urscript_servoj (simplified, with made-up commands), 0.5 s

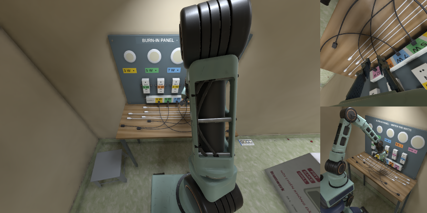R joints -21 26 -30 119 10 19 18, 537 -87 130, 33 -19 -93, 51 86 1, 26. Torso joints 307. Base. Camera 0 133 684, 69 -1 -72, -2 -100 0
servoj([-0.3634, 0.4473, -0.5243, 2.0692, 0.1733, 0.3258, 0.3084])
rq_move(207)
set_torso([0.307])
set_base([0.000, 0.000, 0.0000])

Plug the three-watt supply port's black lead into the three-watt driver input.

servoj([-0.4487, 0.4866, -0.7179, 2.1874, 0.2070, 0.2896, 0.5396])
set_base([0.000, 0.000, 0.0001])
